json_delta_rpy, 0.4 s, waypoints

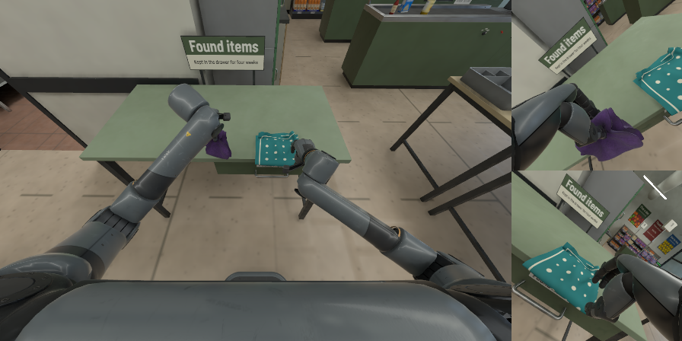R 561 -159 934, 31 0 -95, 95 1 31, 38, tips 17 20 123, 26 75 125, 6 75 125, -15 75 121. L 603 149 1017, 1 0 -100, -100 -1 -1, 7, tips 16 -27 125, 24 -50 125, 6 -51 126, -13 -47 120. Base. Head 0 54. Camera 123 0 1453, 58 0 -81, 0 -100 0

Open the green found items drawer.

{"right": {"position": {"x": -53.1, "y": 51.6, "z": -44.5}, "rotation": {"roll": 0.1, "pitch": -25.4, "yaw": -0.7}, "grip": 0.41, "thumb": {"thumb_x": 0.0, "thumb_y": -1.1, "thumb_z": 0.1}, "index": {"index_x": 0.1, "index_y": -0.3, "index_z": 0.2}, "ring": {"ring_x": -0.3, "ring_y": 0.1, "ring_z": 0.0}}, "left": {"position": {"x": 0.1, "y": 0.0, "z": 0.0}, "rotation": {"roll": 0.0, "pitch": 0.0, "yaw": -0.1}, "grip": 0.00, "thumb": {"thumb_x": 6.8, "thumb_y": -45.2, "thumb_z": -20.4}, "index": {"index_x": -1.9, "index_y": 24.9, "index_z": -12.7}, "middle": {"middle_x": 0.0, "middle_y": 13.9, "middle_z": -7.9}, "ring": {"ring_x": 0.7, "ring_y": 4.5, "ring_z": -2.3}}, "head": {"pan": 0.1, "tilt": 0.0}}
